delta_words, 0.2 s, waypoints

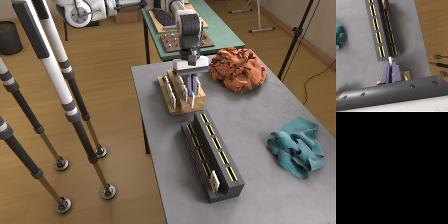R 81 538 612, 8 93 -36, -97 -1 -24, 5. Base. Camera 710, 0 72 69, 100 0 0

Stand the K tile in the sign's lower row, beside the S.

R right 11 down 4 near 56 tipaway 1 tipright 1 close 5 B500500500
